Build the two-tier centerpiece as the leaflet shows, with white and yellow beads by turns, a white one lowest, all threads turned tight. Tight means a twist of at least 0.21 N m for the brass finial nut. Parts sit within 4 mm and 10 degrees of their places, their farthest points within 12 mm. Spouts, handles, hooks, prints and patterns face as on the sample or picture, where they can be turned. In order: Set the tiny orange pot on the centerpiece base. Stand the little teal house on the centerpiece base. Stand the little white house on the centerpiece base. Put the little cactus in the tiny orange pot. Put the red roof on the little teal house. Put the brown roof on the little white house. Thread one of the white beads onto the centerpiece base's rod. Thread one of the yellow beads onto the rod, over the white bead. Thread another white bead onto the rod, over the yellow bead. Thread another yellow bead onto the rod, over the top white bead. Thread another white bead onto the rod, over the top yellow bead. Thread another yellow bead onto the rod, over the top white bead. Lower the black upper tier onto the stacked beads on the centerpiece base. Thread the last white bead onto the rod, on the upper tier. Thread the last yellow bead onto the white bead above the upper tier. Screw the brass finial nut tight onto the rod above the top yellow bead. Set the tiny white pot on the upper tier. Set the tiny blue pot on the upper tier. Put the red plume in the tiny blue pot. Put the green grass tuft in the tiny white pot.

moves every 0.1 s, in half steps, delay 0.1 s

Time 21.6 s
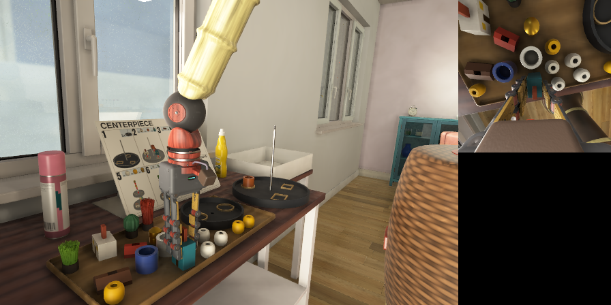C511 R478574387500600500573500568031e531414375

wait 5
R504496501
hold
hold
hold
R502476499
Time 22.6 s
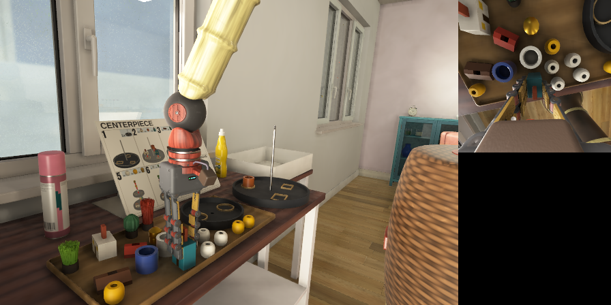C511 R478574387500600500573500568031e531414375

R506454502
R519430515500504500500
R540420529498508499500
R558424545498514499500
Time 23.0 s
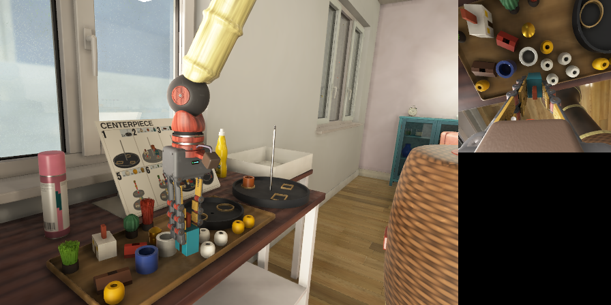C511 R480564389500600500574500567031e536408375

R574440557500518500500
R582458563500520500500
R584466566501520498500
R586474566501520498500
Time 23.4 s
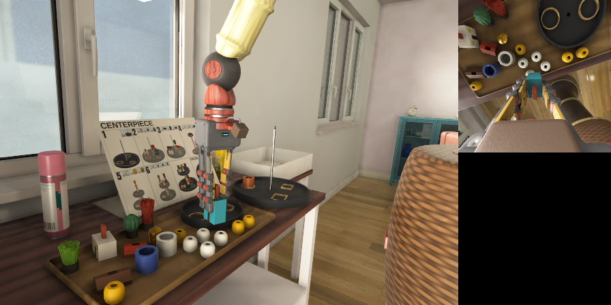C511 R496552401499600499582501557031e548396380

R585476568501520498500
R587478569501522498500
R587478569501522498500
R586478573501522498500
